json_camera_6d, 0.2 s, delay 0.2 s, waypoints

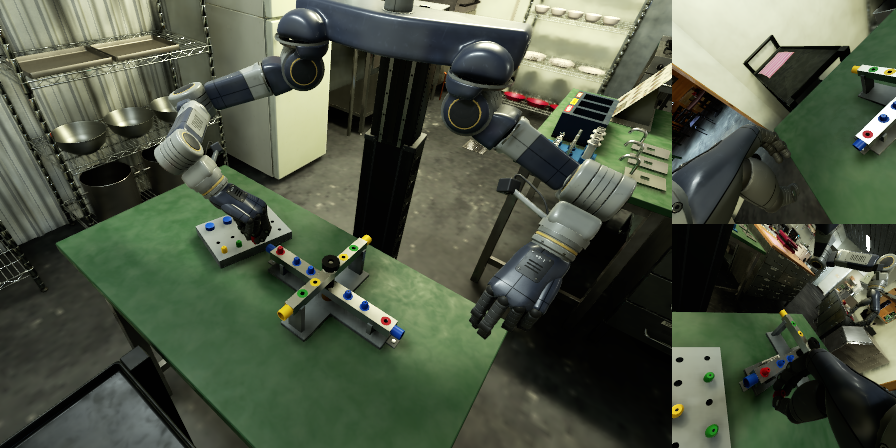R -187 26 828, 0 80 60, 99 8 -11, 5, tips 16 37 125, 24 56 125, 6 57 126, -10 43 56, -22 42 51. L 246 147 579, -7 77 64, 75 -38 54, 37, tips 15 -21 125, 23 -72 125, 6 -73 125, -10 -40 66, -21 -39 60. Base. Camera 1527, 6 -77 -64
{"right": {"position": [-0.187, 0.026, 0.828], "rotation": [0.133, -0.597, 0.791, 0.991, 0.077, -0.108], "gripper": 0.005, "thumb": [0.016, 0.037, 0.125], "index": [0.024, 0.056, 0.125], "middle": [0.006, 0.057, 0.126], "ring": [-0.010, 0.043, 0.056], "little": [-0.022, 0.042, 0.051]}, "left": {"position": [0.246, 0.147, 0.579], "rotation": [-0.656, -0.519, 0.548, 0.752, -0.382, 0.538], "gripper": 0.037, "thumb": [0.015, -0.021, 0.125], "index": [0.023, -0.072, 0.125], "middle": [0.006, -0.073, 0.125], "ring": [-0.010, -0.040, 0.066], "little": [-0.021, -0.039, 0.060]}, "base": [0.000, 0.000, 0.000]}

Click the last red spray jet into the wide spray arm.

{"right": {"position": [-0.102, 0.038, 0.775], "rotation": [0.134, -0.593, 0.794, 0.991, 0.074, -0.112], "gripper": 0.000, "thumb": [0.016, 0.058, 0.116], "index": [0.021, 0.047, 0.121], "middle": [0.005, 0.045, 0.120], "ring": [-0.010, 0.043, 0.056], "little": [-0.021, 0.040, 0.052]}, "left": {"position": [0.246, 0.147, 0.579], "rotation": [-0.652, -0.516, 0.556, 0.756, -0.379, 0.534], "gripper": 0.037, "thumb": [0.015, -0.020, 0.124], "index": [0.023, -0.072, 0.125], "middle": [0.006, -0.073, 0.126], "ring": [-0.010, -0.040, 0.065], "little": [-0.021, -0.039, 0.060]}, "base": [0.000, 0.000, 0.000]}
